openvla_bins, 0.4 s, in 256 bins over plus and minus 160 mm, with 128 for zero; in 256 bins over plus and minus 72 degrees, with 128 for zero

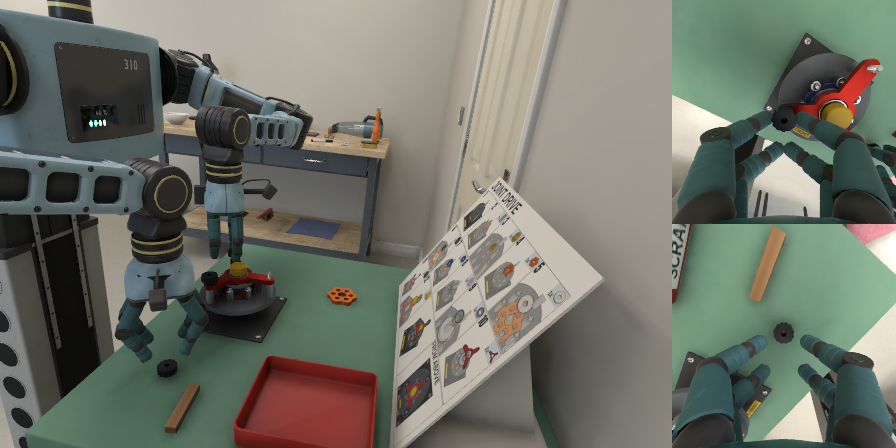R -239 163 542, -9 93 34, -92 6 -38, 33, tips 19 -25 131, 19 25 131, -19 24 131, -19 -24 131. L -203 49 704, -9 94 34, 33 35 -88, 22, tips 18 19 131, 19 -19 131, -19 -7 127, -19 7 127. Base. Camera 403, 9 -94 -34

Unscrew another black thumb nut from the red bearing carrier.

128 128 128 128 128 128 75 128 128 128 128 128 128 128 128 128 128 128 128 132 125 139 120 213 159 67 128 131 128 128 125 128 128 123 129 128 133 129 128 128 128
